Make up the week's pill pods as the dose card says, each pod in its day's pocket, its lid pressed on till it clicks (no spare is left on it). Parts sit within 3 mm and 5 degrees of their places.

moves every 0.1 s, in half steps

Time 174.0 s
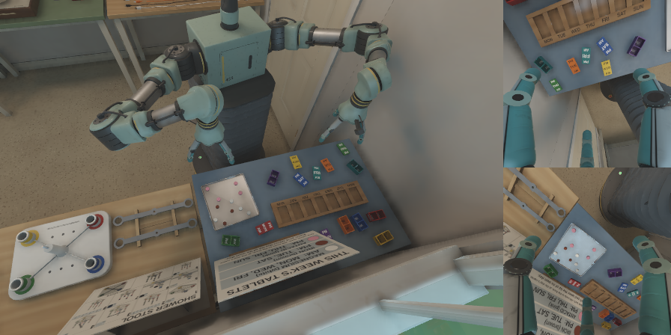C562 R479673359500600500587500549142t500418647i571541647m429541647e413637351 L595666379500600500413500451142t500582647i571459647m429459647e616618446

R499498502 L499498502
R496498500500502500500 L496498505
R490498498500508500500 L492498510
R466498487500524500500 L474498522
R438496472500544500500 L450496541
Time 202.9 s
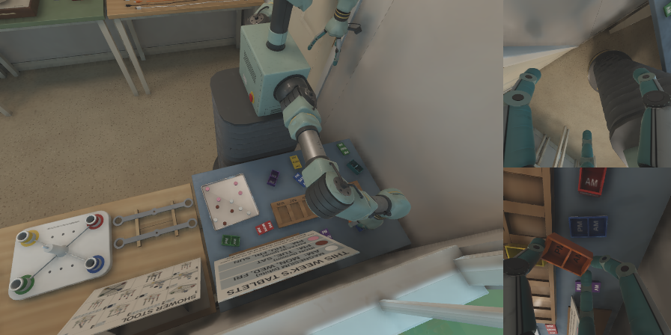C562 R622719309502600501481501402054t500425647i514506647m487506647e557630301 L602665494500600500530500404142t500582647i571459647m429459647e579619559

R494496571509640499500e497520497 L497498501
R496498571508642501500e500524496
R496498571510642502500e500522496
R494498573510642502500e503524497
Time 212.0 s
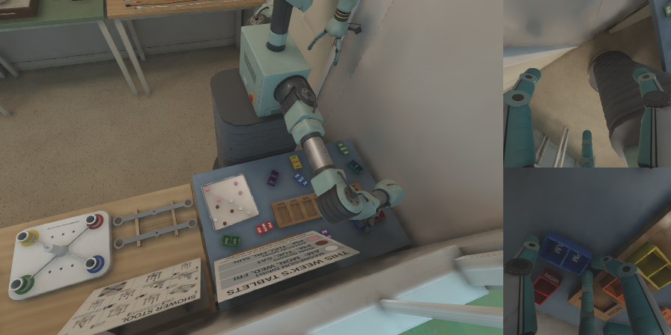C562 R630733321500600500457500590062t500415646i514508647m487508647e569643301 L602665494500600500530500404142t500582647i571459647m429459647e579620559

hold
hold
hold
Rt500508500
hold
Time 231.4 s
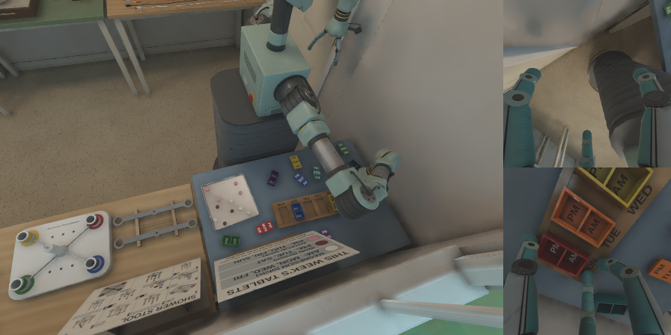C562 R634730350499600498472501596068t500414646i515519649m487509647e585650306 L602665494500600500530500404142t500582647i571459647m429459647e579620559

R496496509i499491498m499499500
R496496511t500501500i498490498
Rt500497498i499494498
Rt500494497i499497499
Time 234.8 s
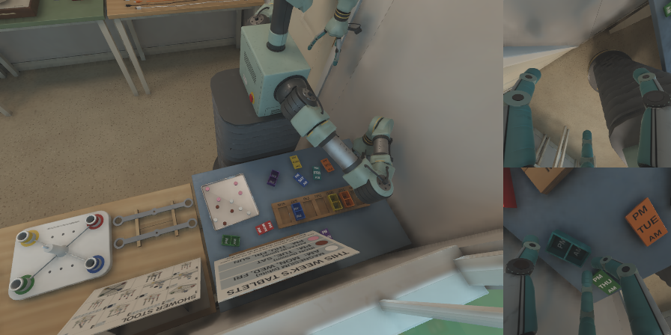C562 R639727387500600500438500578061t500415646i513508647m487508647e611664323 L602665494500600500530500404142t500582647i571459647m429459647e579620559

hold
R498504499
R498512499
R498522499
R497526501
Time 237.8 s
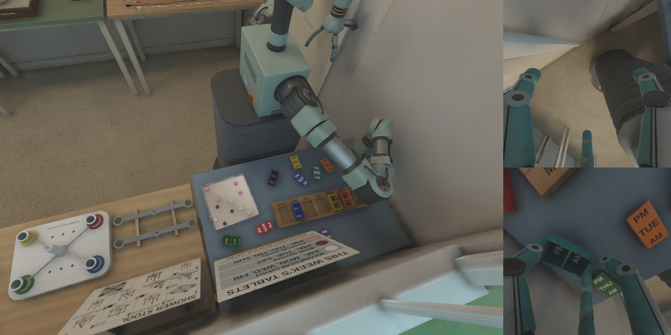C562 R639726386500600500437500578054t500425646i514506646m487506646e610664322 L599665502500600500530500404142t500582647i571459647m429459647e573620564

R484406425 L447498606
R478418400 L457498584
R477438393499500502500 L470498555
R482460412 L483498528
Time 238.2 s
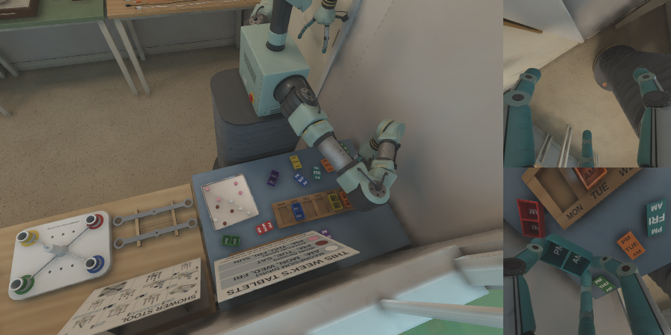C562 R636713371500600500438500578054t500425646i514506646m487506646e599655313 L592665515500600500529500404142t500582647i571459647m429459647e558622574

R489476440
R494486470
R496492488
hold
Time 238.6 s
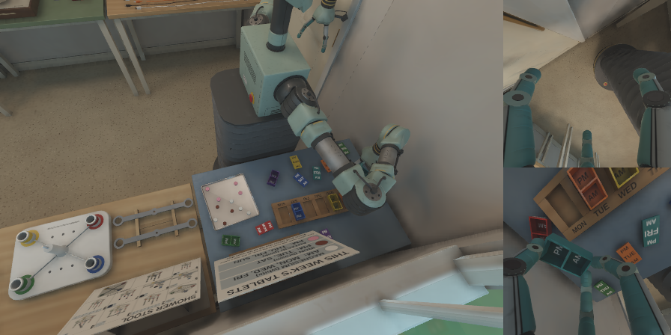C562 R635712365500600500438500578054t500425646i514506646m487506646e593651309 L592665516500600500530500404142t500582647i571459647m429459647e557622575

L497498501
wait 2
R498498499
B500500499
B496502492
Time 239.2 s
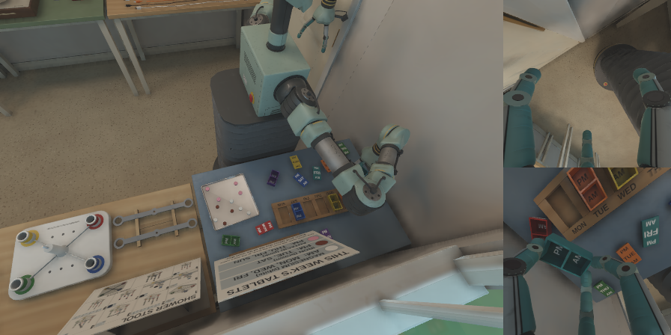C562 R635712365500600500438500578054t500425646i514506646m487506646e592651309 L592665516500600500530500404142t500582647i571459647m429459647e557622575

B489507480
B482513465
B476517451
B470521440
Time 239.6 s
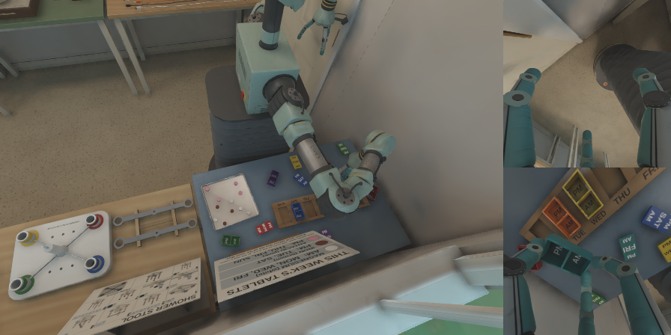C562 R616712356500600500447500585054t500425646i514506646m487506646e572651306 L591665511500600500518500402142t500582647i571459647m429459647e561622574

B466524432
B464527427
B463527425
B464526427
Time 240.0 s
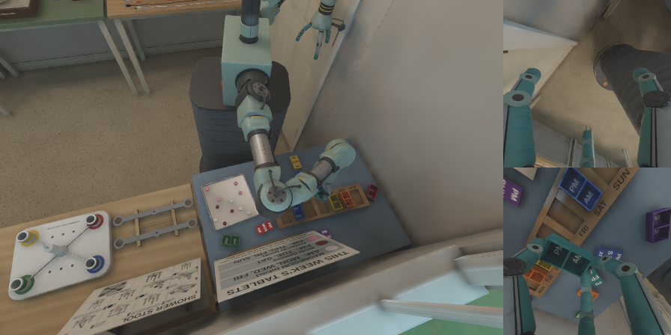C562 R578712346500600500466500594054t500425646i514506646m487506646e526651306 L587665503500600500497500400142t500582647i571459647m429459647e571622570

B466524432
B470522440
B476518450
B482513464
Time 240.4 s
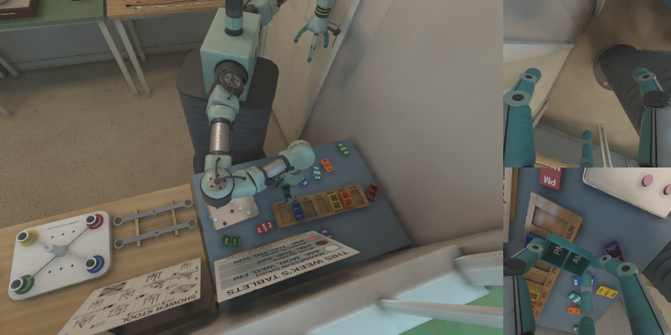C562 R548711344500600500482500598054t500425646i514506646m487506646e488651314 L583665497500600500481500402142t500582647i571459647m429459647e579622566

B489507479
hold
hold
hold
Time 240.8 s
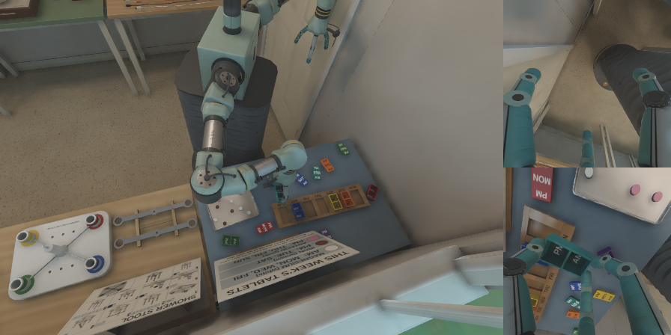C562 R545712344500600500485500599054t500425646i514506646m487506646e480651316 L583666496500600500478500402142t500582647i571459647m429459647e581622564

hold
hold
hold
hold
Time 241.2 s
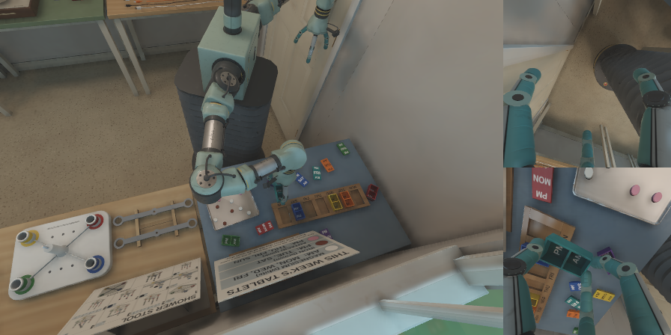C562 R544711344500600500485500599054t500425646i514506646m487506646e480651316 L582665496500600500478500402142t500582647i571459647m429459647e581622565

hold
hold
hold
hold
R506498500
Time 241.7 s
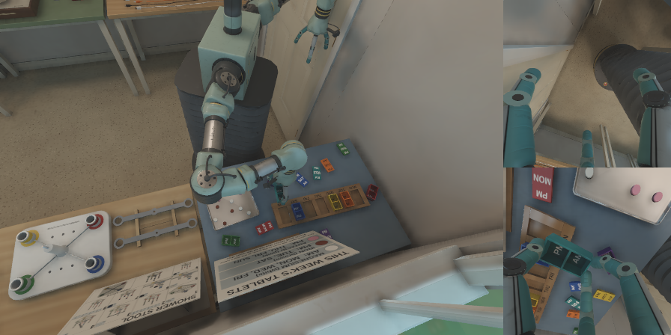C562 R545712344500600500484500599054t500425646i514506646m487506646e480651316 L582665496500600500478500402142t500582647i571459647m429459647e581622565

R521502495501498498500
R558510483504496495500
R596518472507492492500
R630528462509490488500
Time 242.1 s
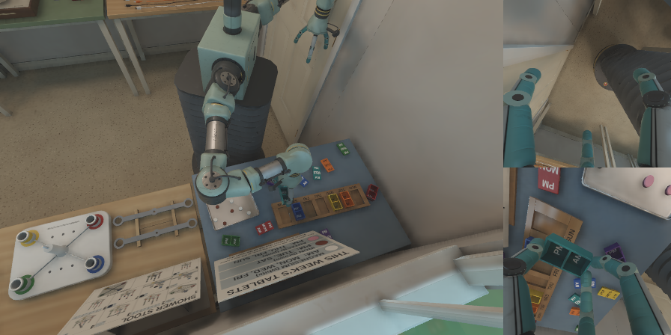C562 R552713342502600502483498598054t500425646i514506646m487506646e485653316 L582665496500600500478500402142t500582647i571459647m429459647e581622565

R647538456510488485500
R635546460509488486500
R608552469507490488500
R569544481
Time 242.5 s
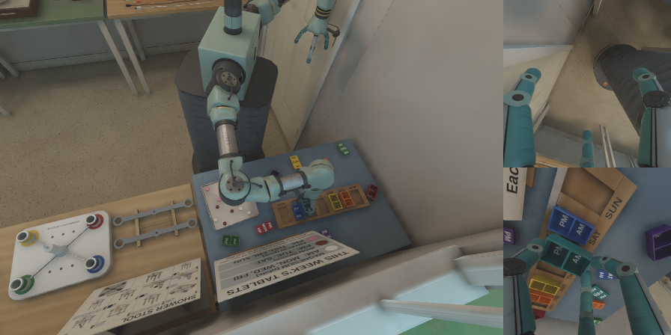C562 R572719336507599508477494597054t500425646i514506646m487506646e500661318 L583666496500600500478500402142t500582647i571459647m429459647e581622565

R536530490
R514514497
hold
hold
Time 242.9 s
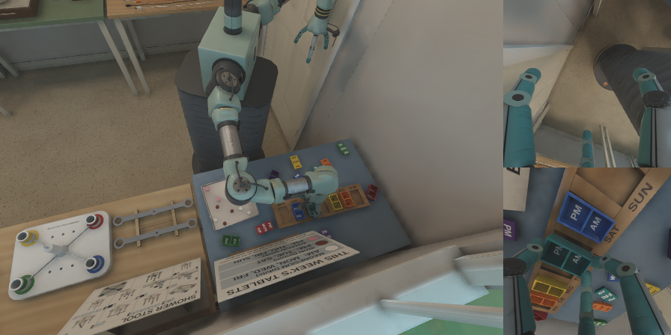C562 R579724334509599509475494597054t500425646i514506646m487506646e503663319 L582665496500600500478500402142t500582647i571459647m429459647e581622565

hold
hold
R497500503501500498500
R497504503
R495506502
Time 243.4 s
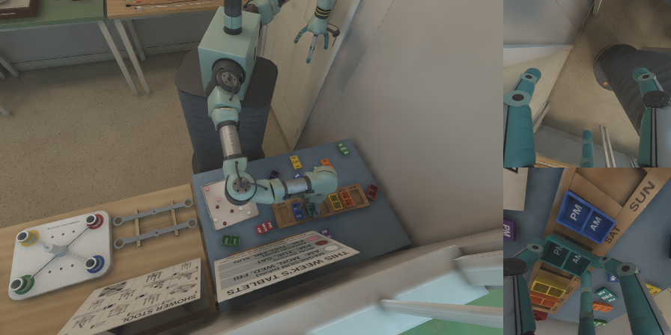C562 R579725334510599509475494597054t500425646i514506646m487506646e503663319 L582665496500600500478500402142t500582647i571459647m429459647e581622565

R497506503
R497506501
R497506501
R496504499
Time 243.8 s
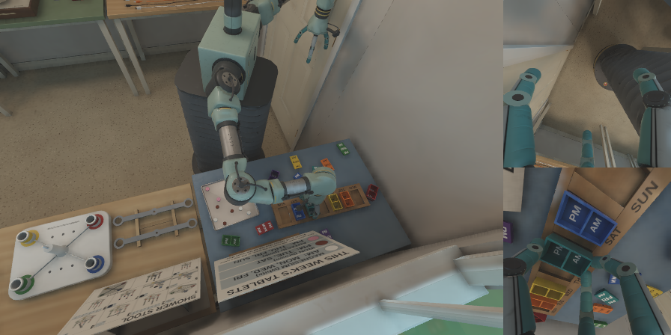C562 R579727334510599509475494597054t500425646i514506646m487506646e503664319 L582665496500600500478500402142t500582647i571459647m429459647e581622565

R494502498
R494500498
R496500499
R497502501
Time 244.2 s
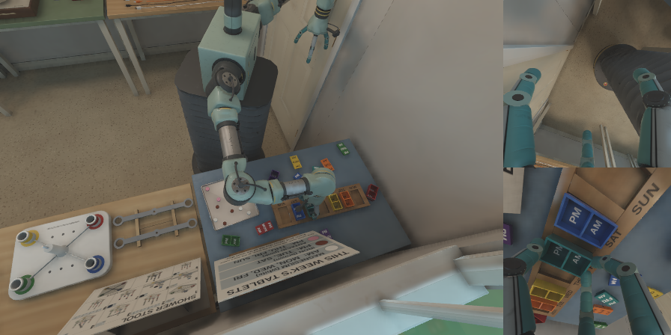C562 R578727334510599509475494597054t500425646i514506646m487506646e502664319 L582665496500600500478500402142t500582647i571459647m429459647e581622565

R499504502499500504500
R500506504495500509500
R502508505489500513500
R503508508486500514500
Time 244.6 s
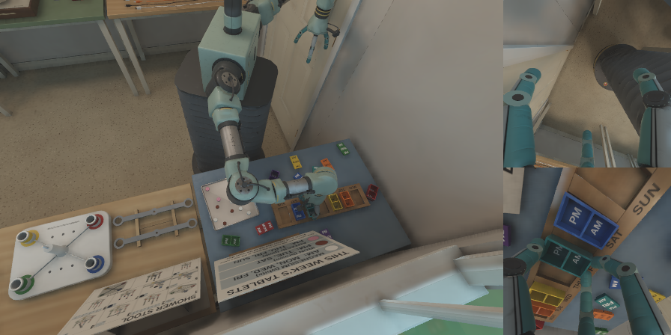C562 R579729334506600506475496597054t500424646i513506646m486506646e505664319 L582665496500600500478500402142t500582647i571459647m429459647e581622565

R503506508486500514500
hold
hold
hold
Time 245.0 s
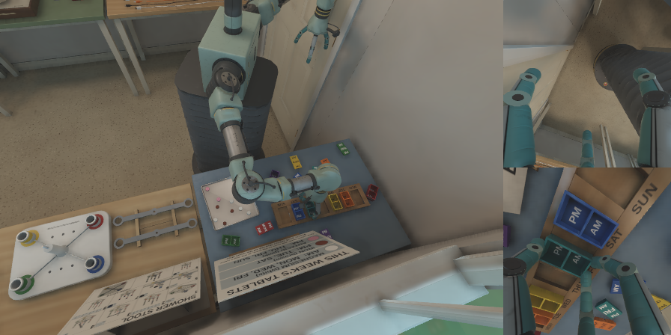C562 R579730334501600501475499597054t500424646i513506646m486506646e509665321 L582665496500600500478500402142t500582647i571459647m429459647e581622565

hold
Rt500501501i500503501m500503501
Rt500507505i500504501m500505501
Rt500514507i500506502m501506501
hold
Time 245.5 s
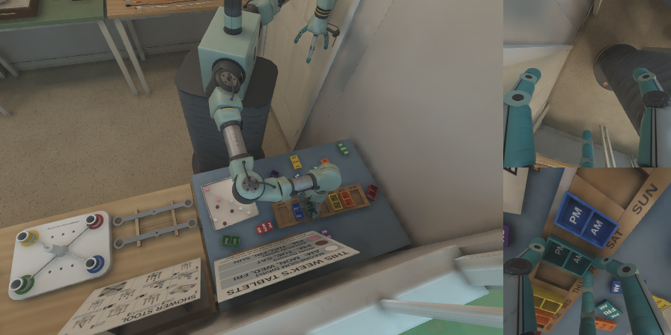C562 R579729334501600500475500597056t500425649i513510647m487510647e509665321 L582665496500600500478500402142t500582647i571459647m429459647e581622565

Rt500509504i499500500m500499500
Rt500498500i499495498m499495499
R495500507501500503500t500487496i499491497m499490498
Rt500477489i499488495m499488497
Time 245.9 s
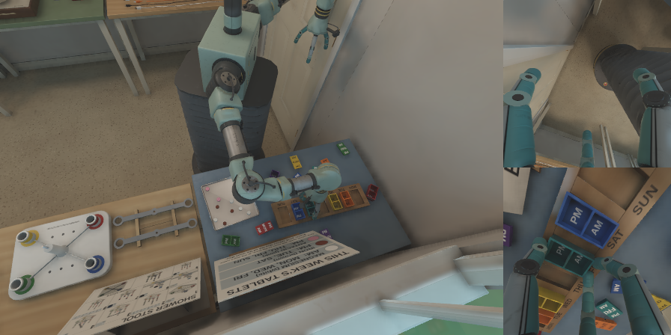C562 R579729334501600500475500597057t500422650i513509647m486509647e509665321 L582665496500600500478500402142t500582647i571459647m429459647e581622565

Rt500472484i500489495m500489497
Rt500488493i500493497m501493498
Rt500503502i500498500m501499500
hold
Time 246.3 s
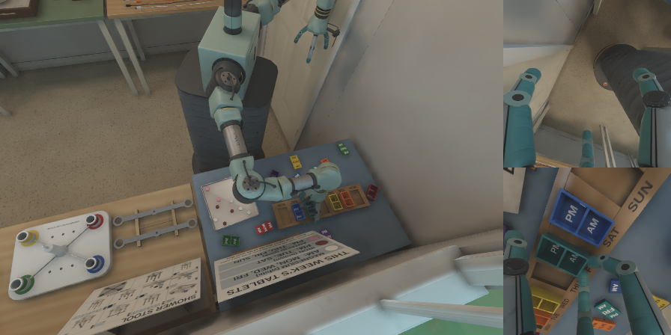C562 R579730335500600501475499597069t500400638i513501643m486501645e510665321 L582666496500600500478500402142t500582647i571459647m429459647e581622565

hold
R499496504t500506503i500509503m500508502
R497496507i500513504m500513502
Ri500514504m500513502
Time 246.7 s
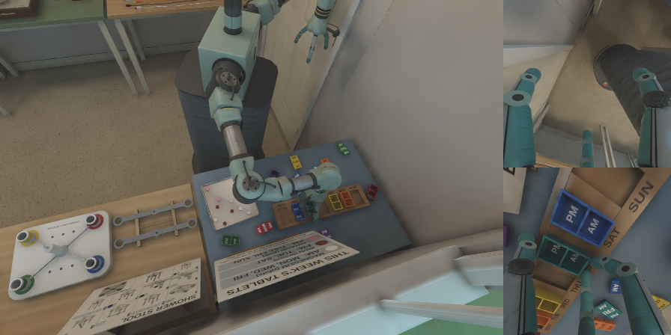C562 R579730335500600501475499597064t500411645i513509647m487509647e509665321 L582665496500600500478500402142t500582647i571459647m429459647e581622565

Rt500503501i500502501m499502501
Rt500503501i500495499m499495500
R499498504i500493498
Rm500496499
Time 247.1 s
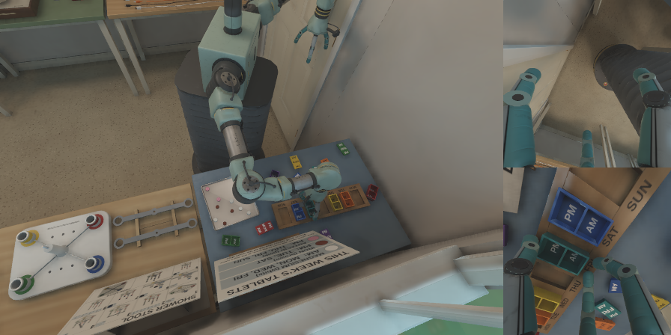C562 R579729335500600501475500597063t500415646i513510648m486510647e509665321 L582665496500600500478500402142t500582647i571459647m429459647e581622565

Ri500498499
R497496501
R497492501
R497478501t500498499
R499466502t500499500 L496498505
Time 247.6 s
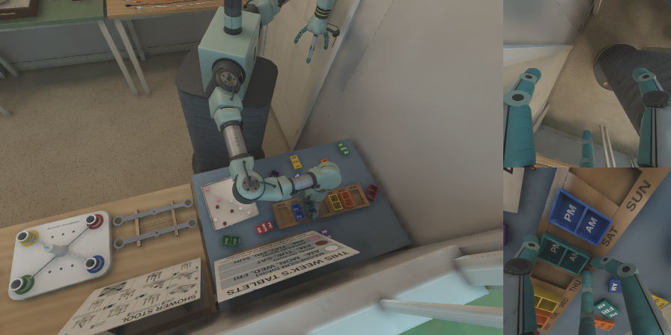C562 R579729336500600501475499597062t500415646i513508647m486508647e509664321 L582665496500600500478500402142t500582647i571459647m429459647e581622565

R499464502t500500499 L493498512
R499468502500502500500t500501500 L486498531
R501468503498504499500t500501500 L471498566
R507470503497516497500 L456498599
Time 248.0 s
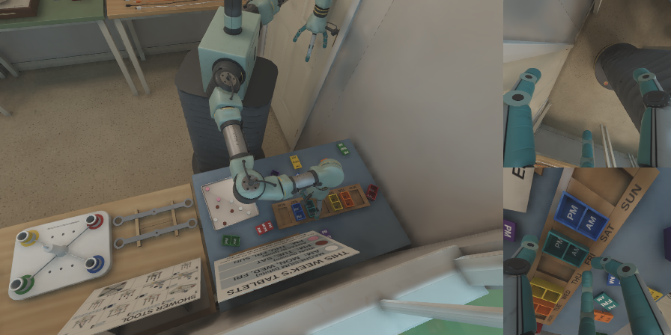C562 R579724336500600501476500597062t500415645i513508647m486508647e509662320 L581665500500600500478500402142t500582647i571459647m429459647e578623568

R522472509495538492500 L445498620
R540478513492564486500 L445498620
R559484520491590479500 L455498594
R569488522489606472500 L471500560
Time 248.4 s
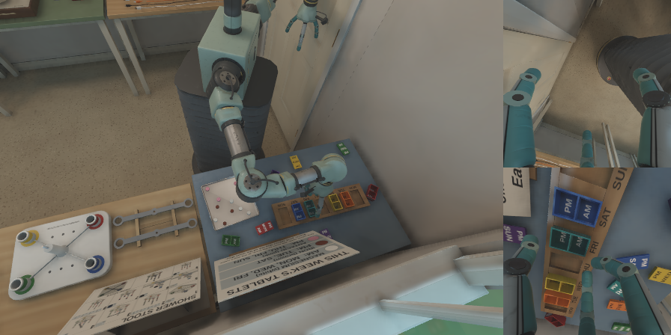C562 R584720337506600496504504600062t500415646i513508647m486508647e512663321 L573665518500600499478500402142t500582647i571459647m429459647e563627585

R571488521492608469500 L485500528
R562490517494596470500
R544490513498568476500
R525492507499542485500
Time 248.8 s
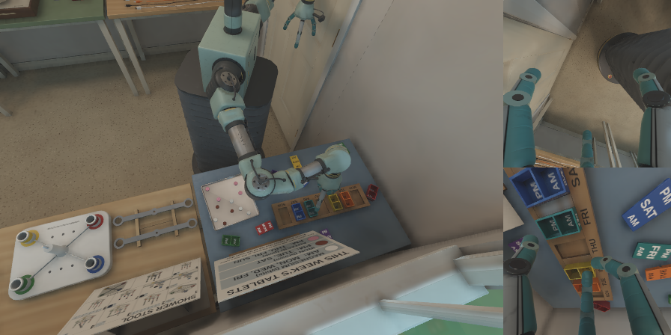C562 R595719340517598486555502583062t500415646i513508647m486508647e519668324 L571666522500600500478500402142t500582647i571459647m429459647e560628587

hold
hold
R500498500501504498500
hold
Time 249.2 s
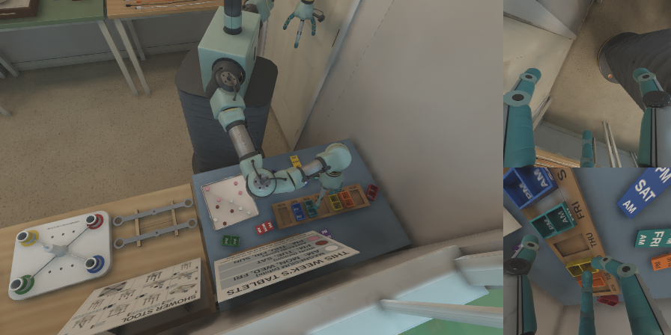C562 R596718340519597485562500578062t500415646i513508647m486508647e520668325 L571666522500600500478500402142t500582647i571459647m429459647e560628587

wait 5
L498496499
hold
hold
hold
hold
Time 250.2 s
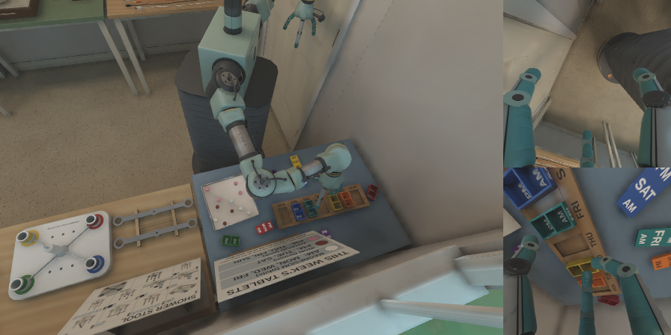C562 R597719340519597485563500578062t500415646i513508647m486508647e520669325 L571665521500600500478500402142t500582647i571459647m429459647e560628587

B504499503
B514498509
B527497518
B538497525
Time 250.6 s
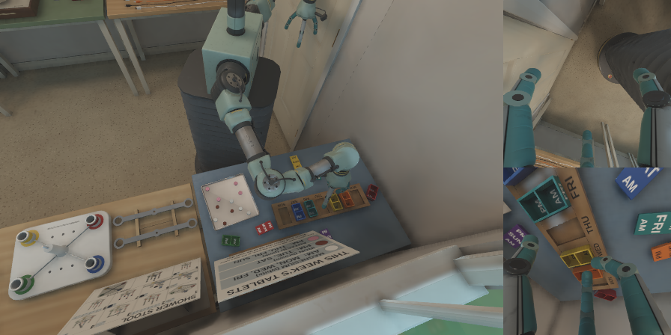C562 R607718342520597486560500580062t500415646i513508647m486508647e529669324 L575665522500600500482500402142t500582647i571459647m429459647e562628587

B545496530
B549496532
B548496532
B542496529
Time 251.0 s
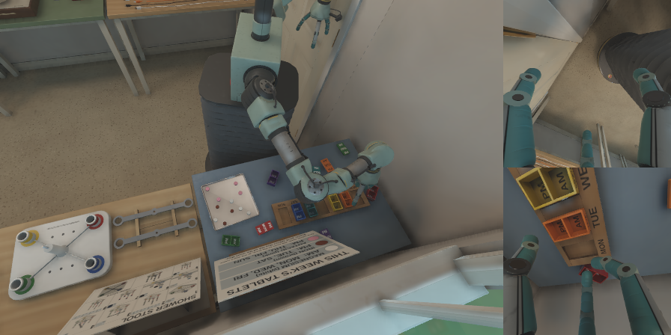C562 R639719347520597488552500585062t500415646i513508647m486508647e560669323 L590666524499600500491500400142t500582647i571459647m429459647e569628588

B533497523
R490492503 B522498515
B510499507
hold
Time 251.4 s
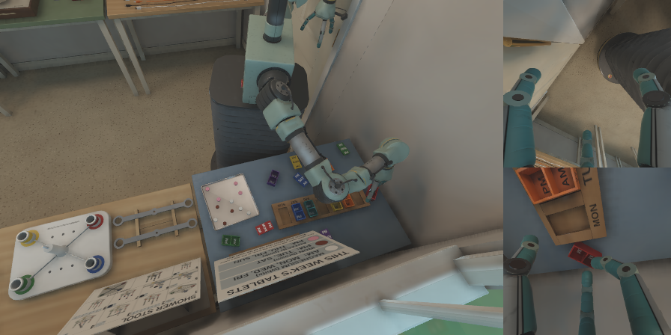C562 R650719351521597488549500587062t500415646i513508647m486508647e576668323 L595665526500600500495500400142t500582647i571459647m429459647e572628589

hold
hold
hold
hold
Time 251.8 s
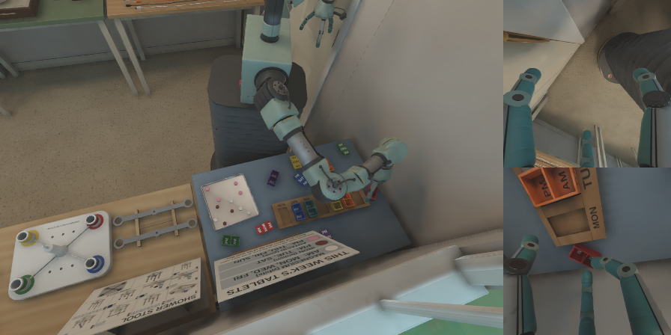C562 R649719351521597488549500587062t500415646i513508647m486508647e576669323 L594665525500600500495500400142t500582647i571459647m429459647e572628588

hold
hold
hold
L496498500
